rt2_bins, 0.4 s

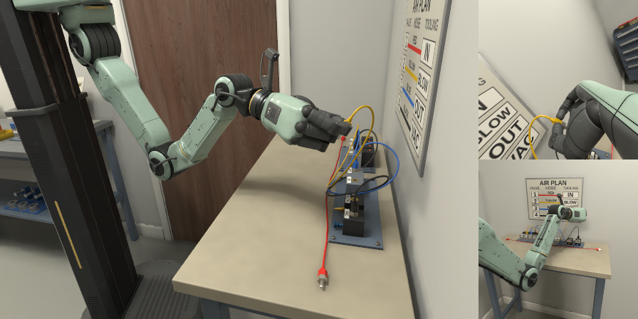R 723 -379 223, 93 -1 -36, -1 -100 0, 0, tips 23 42 129, 25 68 131, 8 54 78, -13 51 70. Camera 574 -934 411, -10 91 -39, 99 7 -9

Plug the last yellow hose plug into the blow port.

0 152 144 102 129 99 85 255 128 130 127 129 127 127 128 128 128 128 129 127
